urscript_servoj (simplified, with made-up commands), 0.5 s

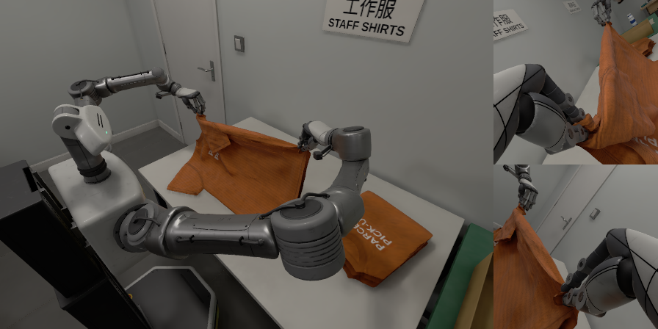R joints 121 88 -130 94 6 48 91, 622 -291 315, 19 43 -88, 37 80 47, 0, tips 17 42 135, 26 54 136, 2 52 135, -12 50 131. L joints 74 94 -60 107 150 -44 -50, 599 299 244, 20 -42 -88, -38 80 -47, 0, tips 17 -43 134, 26 -55 136, 7 -53 136, -11 -51 131. Torso joints 581. Base. Camera 4 -648 792, 54 56 -63, 71 -70 -2
right: servoj([2.1170, 1.5433, -2.2680, 1.6392, 0.1086, 0.8453, 1.5863])
right: rq_move(255)
right: set_thumb([0.017, 0.042, 0.135])
right: set_index([0.026, 0.054, 0.136])
right: set_middle([0.002, 0.052, 0.135])
right: set_ring([-0.012, 0.050, 0.131])
left: servoj([1.3002, 1.6415, -1.0541, 1.8673, 2.6177, -0.7731, -0.8690])
left: rq_move(255)
left: set_thumb([0.017, -0.043, 0.134])
left: set_index([0.026, -0.055, 0.136])
left: set_middle([0.007, -0.053, 0.136])
left: set_ring([-0.011, -0.051, 0.131])
set_torso([0.581])
set_base([0.000, 0.000, 0.0000])

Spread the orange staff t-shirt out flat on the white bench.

right: servoj([2.1182, 1.5440, -2.2686, 1.6388, 0.1069, 0.8458, 1.5871])
right: set_thumb([0.023, 0.084, 0.112])
right: set_index([0.018, 0.030, 0.124])
right: set_middle([0.006, 0.042, 0.129])
right: set_ring([-0.011, 0.051, 0.131])
left: servoj([1.3005, 1.6418, -1.0538, 1.8668, 2.6174, -0.7753, -0.8696])
left: set_thumb([0.022, -0.083, 0.113])
left: set_index([0.018, -0.029, 0.123])
left: set_middle([0.005, -0.039, 0.128])
left: set_ring([-0.011, -0.052, 0.131])
